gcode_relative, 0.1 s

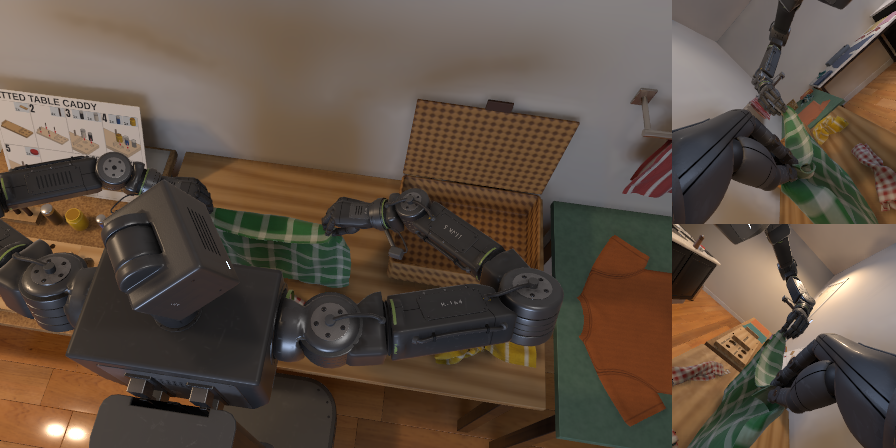R 353 -168 365, 0 45 -89, 1 89 45, 0, tips 13 32 105, 17 42 106, 7 41 106, -10 38 102, -23 40 92. L 353 104 364, 0 -46 -89, 1 89 -46, 0, tips 10 -32 105, 17 -40 105, 2 -41 106, -11 -38 102, -24 -40 92. Base. Camera -160 -248 1420, 45 6 -89, 14 -99 1

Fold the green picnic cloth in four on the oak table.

T1 G91 G1 X3.0 Y-0.3 Z-7.8 A-0.7 B-0.3 C-0.2 S0.0
T2 G91 G1 X3.2 Y0.3 Z-7.9 A0.4 B-0.2 C0.0 S0.0
